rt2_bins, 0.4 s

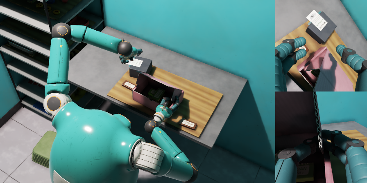R 540 -106 938, 100 -4 -1, -4 -100 -5, 0, tips 0 -7 145, 12 7 146, -12 9 146. L 552 173 1106, 59 21 -78, 68 -65 34, 53, tips 0 36 146, 12 -34 147, -12 -34 146. Base. Camera -579 -568 2354, 56 35 -75, 53 -85 0

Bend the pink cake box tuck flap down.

0 128 128 128 128 128 128 255 128 128 128 128 128 128 128 128 128 134 93 138 99 157 164 139 128 128 128 128 128 128 128 128 128 128 128 128
